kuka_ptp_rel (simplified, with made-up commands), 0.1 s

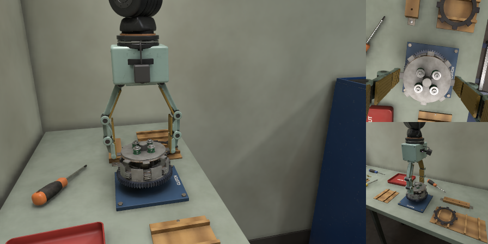R joints 1 42 104 0 34 50, 799 -15 111, 0 0 -100, -78 -63 0, 127. Torso joints 153. Base. Camera 429 524 395, 42 -85 -32, -90 -44 0

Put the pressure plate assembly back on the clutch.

PTP_REL {A1 0.00, A2 0.25, A3 -0.02, A4 0.00, A5 -0.21, A6 -0.01}
GRIP(117.0)
